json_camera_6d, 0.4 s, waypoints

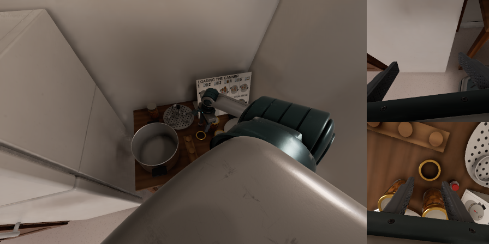R 129 27 862, 0 56 83, -36 -77 52, 58. L -452 521 510, -24 -10 97, 94 -29 20, 128. Base. Head -44 56. Camera 1635, 0 -56 -83
{"right": {"position": [0.129, 0.027, 0.862], "rotation": [-0.934, 0.299, -0.197, -0.358, -0.774, 0.522], "gripper": 0.058}, "left": {"position": [-0.452, 0.521, 0.510], "rotation": [-0.261, -0.952, -0.160, 0.936, -0.290, 0.201], "gripper": 0.128}, "base": [0.000, 0.000, 0.000], "head": [-0.775, 0.974]}

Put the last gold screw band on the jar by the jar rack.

{"right": {"position": [0.129, 0.027, 0.862], "rotation": [-0.934, 0.299, -0.197, -0.358, -0.774, 0.522], "gripper": 0.058}, "left": {"position": [-0.452, 0.521, 0.510], "rotation": [-0.261, -0.952, -0.160, 0.936, -0.291, 0.200], "gripper": 0.128}, "base": [-0.001, -0.001, 0.020], "head": [-0.774, 0.974]}
